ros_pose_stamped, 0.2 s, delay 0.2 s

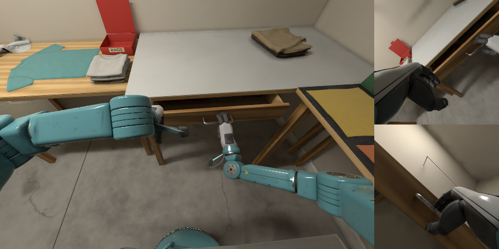R 584 -188 758, 91 0 -40, 40 0 91, 41, tips 15 19 124, 21 75 126, 4 74 125. L 448 55 898, 0 0 -100, -100 0 0, 41, tips 15 -19 124, 21 -75 125, 4 -75 125. Base. Head -5 52. Camera 170 -7 1288, 61 -5 -79, -9 -100 0
right_pose: {position: {x: 0.5842, y: -0.1883, z: 0.7577}, orientation: {x: 0.592, y: 0.593, z: 0.386, w: 0.386}}
right_gripper: {position: 0.0405}
right_thumb: {thumb_x: 0.0150, thumb_y: 0.0190, thumb_z: 0.1242}
right_index: {index_x: 0.0210, index_y: 0.0747, index_z: 0.1256}
right_middle: {middle_x: 0.0042, middle_y: 0.0744, middle_z: 0.1253}
left_pose: {position: {x: 0.4475, y: 0.0553, z: 0.8979}, orientation: {x: 0.709, y: -0.706, z: -0.001, w: 0.002}}
left_gripper: {position: 0.0407}
left_thumb: {thumb_x: 0.0150, thumb_y: -0.0188, thumb_z: 0.1242}
left_index: {index_x: 0.0212, index_y: -0.0746, index_z: 0.1250}
left_middle: {middle_x: 0.0041, middle_y: -0.0746, middle_z: 0.1251}
base: {forward: 0.0000, left: 0.0000, turn_left: 0.000}
head: {pan: -0.089, tilt: 0.909}

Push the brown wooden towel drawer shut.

right_pose: {position: {x: 0.6220, y: -0.1891, z: 0.7579}, orientation: {x: 0.593, y: 0.593, z: 0.385, w: 0.385}}
right_gripper: {position: 0.0425}
right_thumb: {thumb_x: 0.0151, thumb_y: 0.0190, thumb_z: 0.1250}
right_index: {index_x: 0.0210, index_y: 0.0788, index_z: 0.1261}
right_middle: {middle_x: 0.0042, middle_y: 0.0746, middle_z: 0.1254}
left_pose: {position: {x: 0.4475, y: 0.0550, z: 0.8979}, orientation: {x: 0.709, y: -0.706, z: -0.001, w: 0.002}}
left_gripper: {position: 0.0408}
left_thumb: {thumb_x: 0.0151, thumb_y: -0.0189, thumb_z: 0.1243}
left_index: {index_x: 0.0212, index_y: -0.0742, index_z: 0.1248}
left_middle: {middle_x: 0.0041, middle_y: -0.0749, middle_z: 0.1251}
base: {forward: 0.0001, left: -0.0002, turn_left: 0.000}
